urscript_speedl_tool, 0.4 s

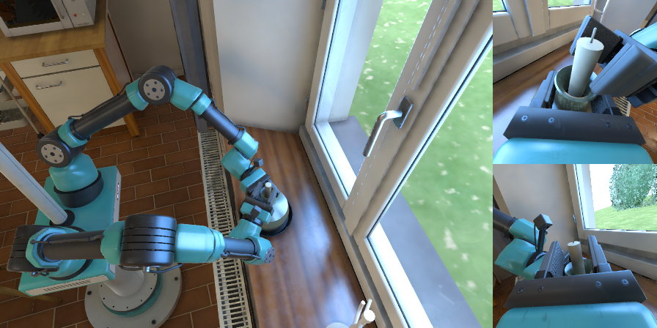R 49 846 579, 43 -34 83, 89 1 -46, 42. L 59 908 585, 64 17 -75, -76 2 -65, 56. Camera 1043, -2 78 63, 100 2 0

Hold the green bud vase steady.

speedl(in_tool([0.048, 0.000, -0.072, 0.00, 0.00, 0.00]), a=5) # right
rq_move(32) # right
speedl(in_tool([0.000, -0.001, -0.016, 0.00, 0.00, 0.00]), a=5) # left
rq_move(0) # left
